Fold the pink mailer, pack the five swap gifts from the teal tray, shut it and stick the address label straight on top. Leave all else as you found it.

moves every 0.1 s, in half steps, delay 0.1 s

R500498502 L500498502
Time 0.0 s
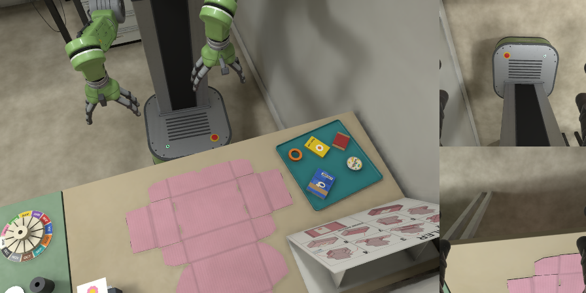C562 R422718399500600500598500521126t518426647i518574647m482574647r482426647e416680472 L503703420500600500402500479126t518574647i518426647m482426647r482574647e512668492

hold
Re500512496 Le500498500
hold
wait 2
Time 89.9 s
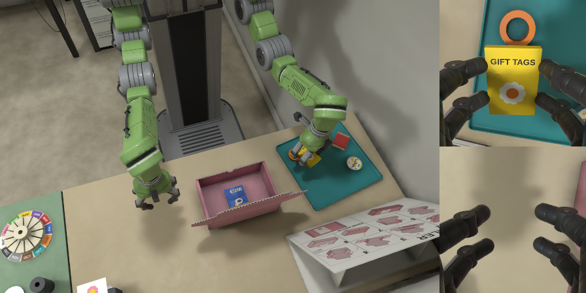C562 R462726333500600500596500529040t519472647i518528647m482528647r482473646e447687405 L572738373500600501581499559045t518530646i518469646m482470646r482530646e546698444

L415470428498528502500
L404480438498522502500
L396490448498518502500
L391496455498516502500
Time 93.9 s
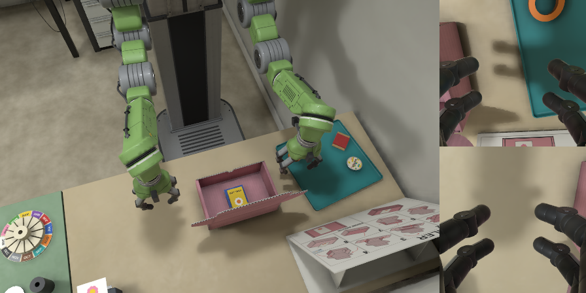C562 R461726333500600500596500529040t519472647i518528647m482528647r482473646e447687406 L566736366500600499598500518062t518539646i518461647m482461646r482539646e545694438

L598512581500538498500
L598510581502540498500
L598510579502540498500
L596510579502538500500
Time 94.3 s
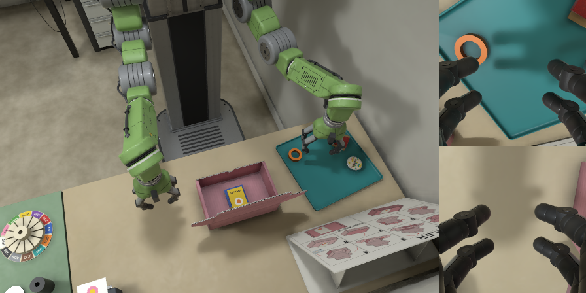C562 R462726333500600500596500529040t519472647i518528647m482528647r482473646e447687405 L590738385500600499599500486062t518539646i518461647m482461646r482539646e551695450

L596510581502538500500
L596510581500538498500
L591510574500536498500
L556504546500524498500
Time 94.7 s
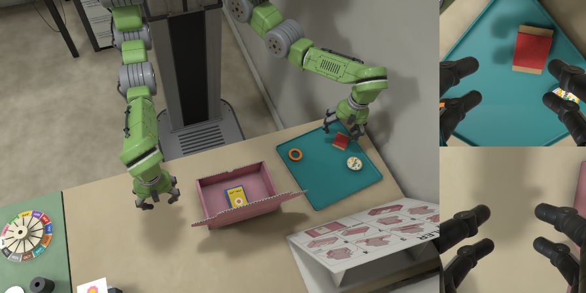C562 R462726333500600500596500529040t519472647i518528647m482528647r482473646e447687405 L608740400499600500592501462062t518539646i518461647m482461646r482539646e556694455

Re500502498 L519500518e505486505
hold
L498498502
L496502497t500498500i500502500m500502500r500498500
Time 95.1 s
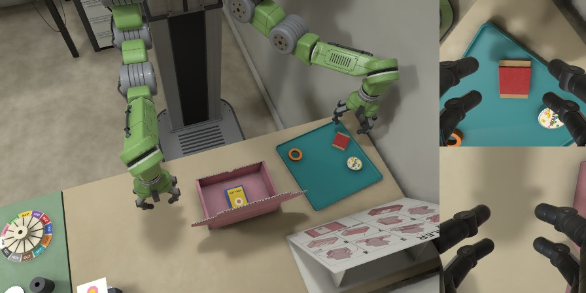C562 R462726333500600500596500529040t519472647i518528647m482528647r482473646e447687405 L615741406499600500588500452062t518539646i518461647m482461646r482539646e558691457

L489520482500502498500t500496500i500506500m500506500r500494500
L482542466500504500500t500498500i500502500m500502500r500499500
L480550465500504500500
L483550472498504500500m500498500
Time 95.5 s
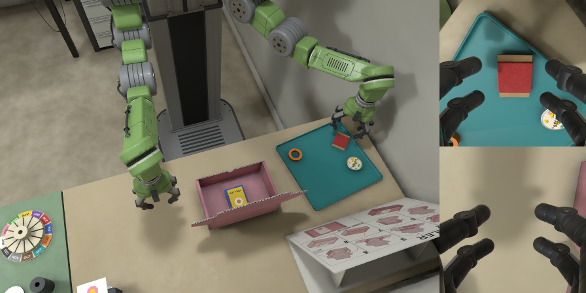C562 R462726333500600500596500529040t519472647i518528647m482528647r482473646e447687405 L613746402500600500587500451056t518537646i518464647m482464646r482536646e558694455

L491544486r500501500
L497536495i500499500
L498520502
hold
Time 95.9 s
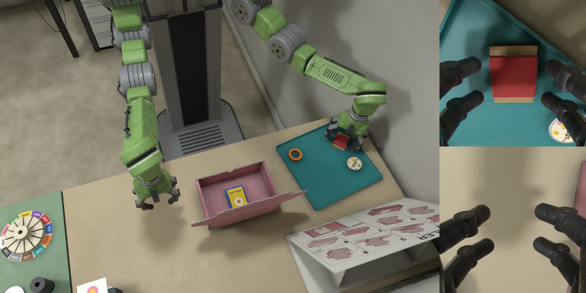C562 R462726333500600500596500529040t519472647i518528647m482528647r482473646e447687405 L611757398500600500586500449058t518537646i518463647m482463646r482537646e558698453

hold
hold
L498500502
L496500501
hold
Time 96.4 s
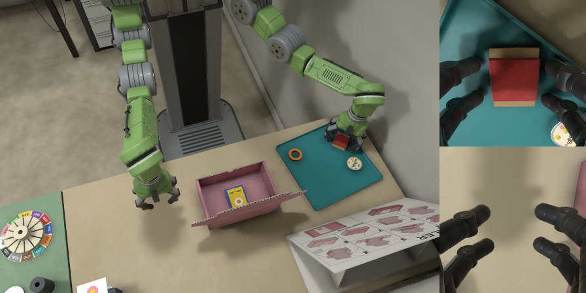C562 R462726333500600500596500529040t519472647i518528647m482528647r482473646e447687405 L611757398500600500586500449058t518537646i518463646m482463646r482537646e557698454

hold
hold
Lt500495500i500505500m500505500r500495500
Lt500489500i500511500m500511500r500489500
Lt500488500i500512500m500512500r500488500
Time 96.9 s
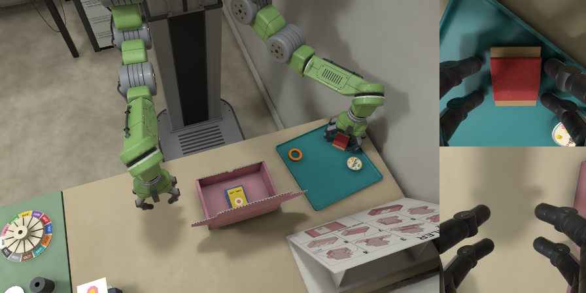C562 R462726333500600500596500529040t519472647i518528647m482528647r482473646e447687405 L611757398500600500586500449054t518535646i518464646m482464646r482536646e557698454

Lt500489500i500512500m500512500r500488500
Lt500499499i500503499m500503499r500497499
Lt500495498i500510497m500509497r500491497
Lt500490496i500517495m500516495r500485495
Lt500489497r500484496
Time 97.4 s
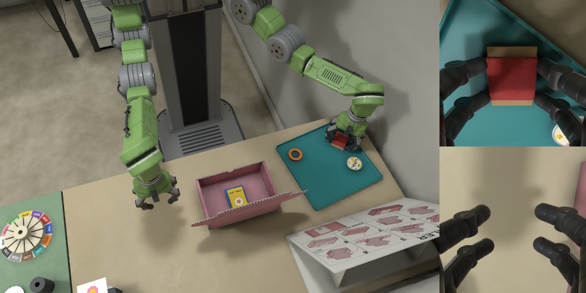C562 R462726333500600500596500529040t519472647i518528647m482528647r482473646e447687405 L611757398500600500586500449043t518529647i518469646m482470647r482530647e557698454

L500488502
L500468502
L487448491500496500500
L464438474500488500500
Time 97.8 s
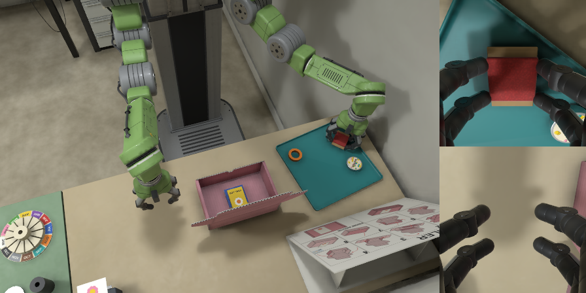C562 R462726333500600500596500529040t519472647i518528647m482528647r482473646e447687405 L611753398500600499586500450042t518528646i518470646m482471646r482529646e557696453

L439444457500480500500
L418460441502474500500
L406470432502470500500
L404474430500468500500
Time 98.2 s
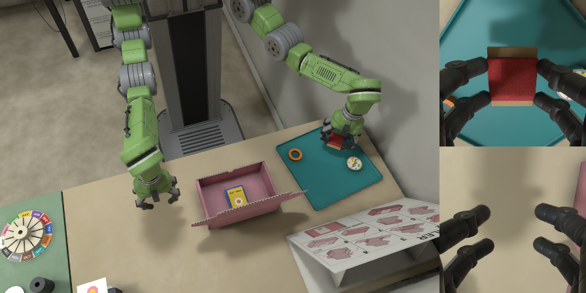C562 R462726333500600500596500529040t519472647i518528647m482528647r482473646e447687405 L597742387500600500593500464042t518528646i518470646m482471646r482529646e552694448

L404474430500466500500
L404474432500468502500
L404474432498468502500
L405474434498470502500
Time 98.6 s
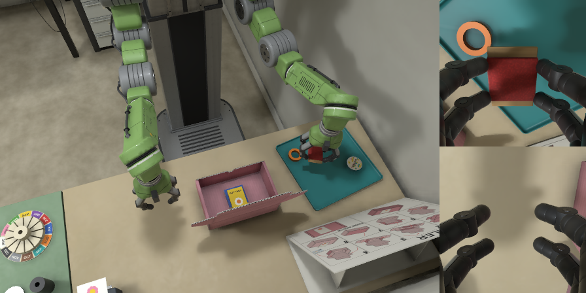C562 R462726333500600500596500529040t519472647i518528647m482528647r482473646e447687405 L576737371501600500599499488042t518528646i518470646m482471646r482529646e547693440

L400478437500472502500
L395484442500474502500
L390492449498476502500
L389494455498480500500
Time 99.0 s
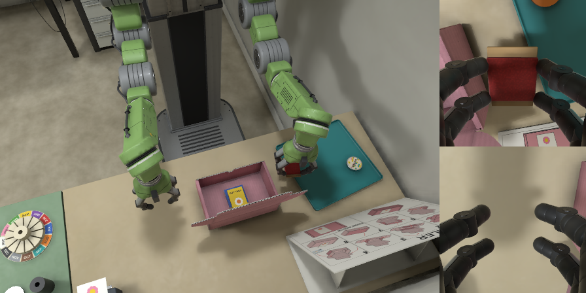C562 R462726333500600500596500529040t519472647i518528647m482528647r482473646e447687405 L557734359500600501600500507042t518528646i518470646m482471646r482529646e542691432

L388496459498482500500
L388498459498482502500
L396508461498482502500
L407524465498484502500
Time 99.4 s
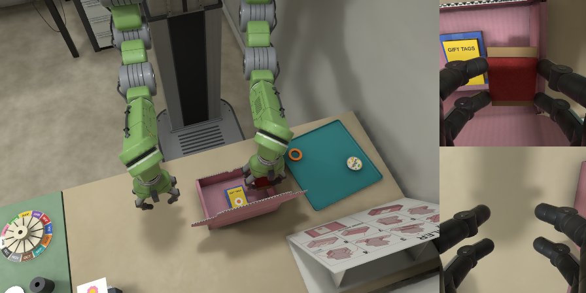C562 R461726333500600500596500529040t519472647i518528647m482528647r482473646e447687406 L530733348501600501597499523042t518528646i518470646m482471646r482529646e530690421

L434548474498490502500
L469568490498496502500
L494572499
L504558503
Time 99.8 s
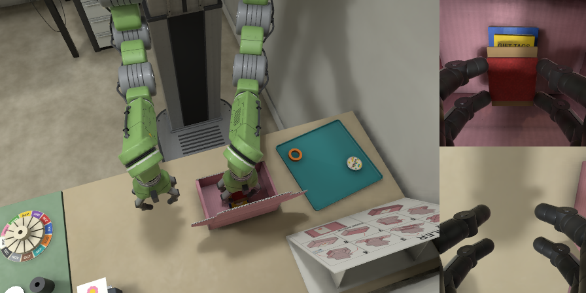C562 R461727333500600500596500529040t519472647i518528647m482528647r482473646e447687406 L518743343501600501596499530042t518528646i518470646m482471646r482529646e525692419

L505534503498500502500
L504514503
hold
hold
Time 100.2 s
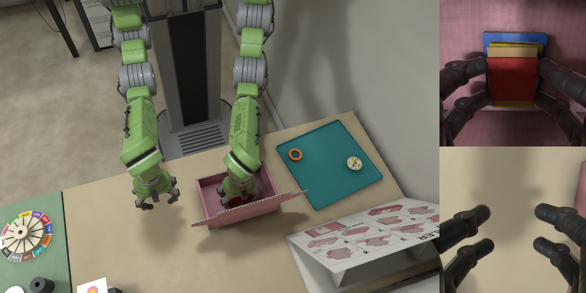C562 R461726333500600500596500529040t519472647i518528647m482528647r482473646e447687406 L518751343500600500595500530042t518528646i518470646m482471646r482529646e526695419

hold
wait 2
L504498503
hold
L504496503
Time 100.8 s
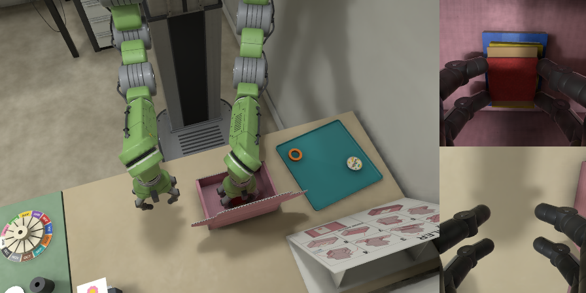C562 R461726333500600500596500529040t519472647i518528647m482528647r482473646e447687406 L519752343500600500595500530042t518528646i518470646m482471646r482529646e526695420

hold
L501498504
Lt500492498i500512497m500512497r500488497
Lt500497499i500504499m500504499r500496499
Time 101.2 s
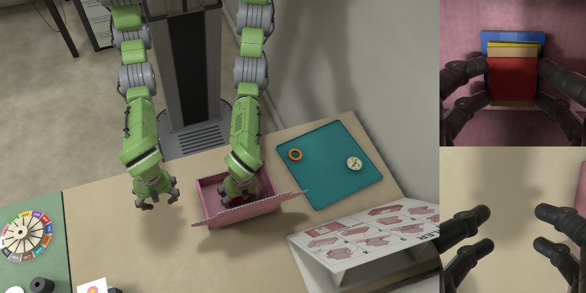C562 R461726333500600500596500529040t519472647i518528647m482528647r482473646e447687406 L519751343500600500595500530042t518528646i518470646m482471646r482529646e526695420

L500496502t500501500i500499500m500499500r500501500
L502494502t500501500i500499500m500499500r500501500
L502486502t500502500i500498500m500498500r500502500
L504452503t500502500i500498500m500498500r500502500
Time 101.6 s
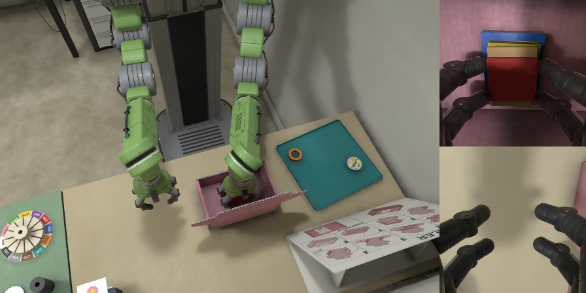C562 R461726333500600500596500529040t519472647i518528647m482528647r482473646e447687406 L519750343500600500596500530046t518530646i518468646m482469646r482531646e526695420

L511418506t500506500i500494500m500494500r500506500
L543422521t500507500m500494500r500506500
L578450536
L605476546
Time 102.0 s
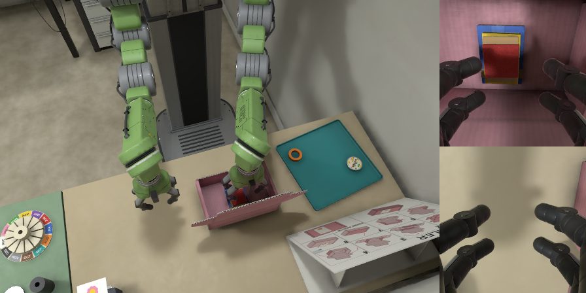C562 R461727333500600500596500529040t519472647i518528647m482528647r482473646e447687406 L525737345500600499596500530056t518536646i518463646m482464646r482536646e528692421

L616490550
L618500550
L618502550
L616504550502498498500
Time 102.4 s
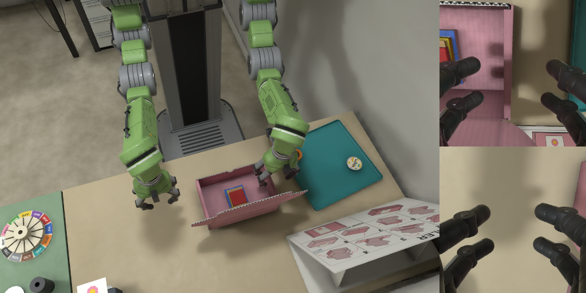C562 R462726333500600500596500529040t519472647i518528647m482528647r482473646e447687405 L552735357500600499596500530059t518538646i518462646m482463646r482537646e540695431

L616506550502496498500
L617508548502494498500
L617510548500492500500
L617512546500492500500
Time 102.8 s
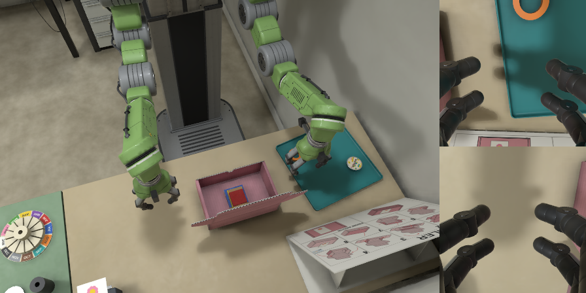C562 R461726333500600500596500529040t519472647i518528647m482528647r482473646e447687405 L574736366500600500595500533059t518538646i518462646m482463646r482537646e547695435

L615512548500492498500
L615510546500492498500
L613512547500492498500
L615510548500492498500
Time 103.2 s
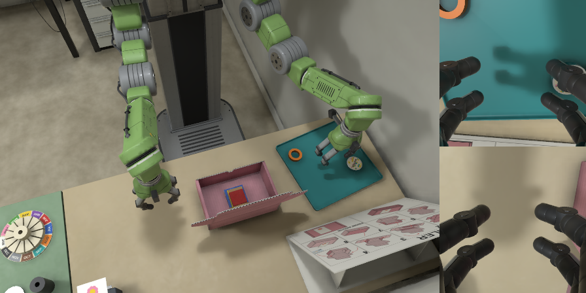C562 R462726333500600500596500529040t519472647i518528647m482528647r482473646e447687405 L602740377499600500592501539059t518538646i518462646m482463646r482537646e560696439

L605510544500492498500
L566504528
L522500511
hold
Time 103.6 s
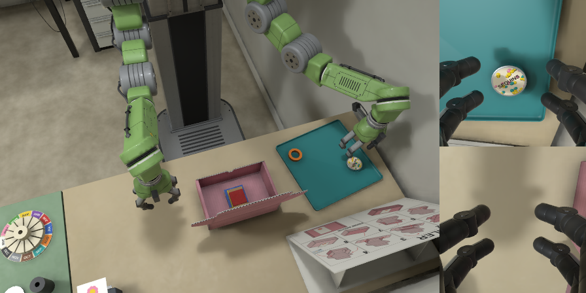C562 R462726333500600500596500529040t519472647i518528647m482528647r482473646e447687406 L617741383499600500591501542059t518538646i518462646m482463646r482537646e567694440

hold
hold
hold
L496498501
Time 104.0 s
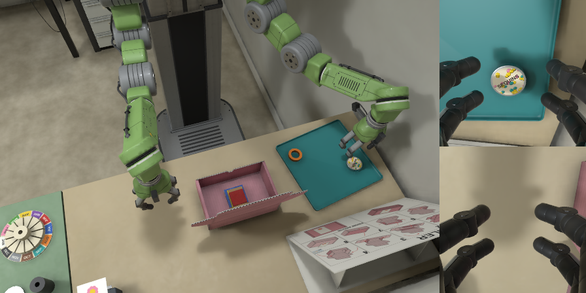C562 R462726333500600500596500529040t519472647i518528647m482528647r482473646e447687405 L617741383500600500591500542059t518538646i518462646m482463646r482537646e567695440

hold
L496498501
hold
hold
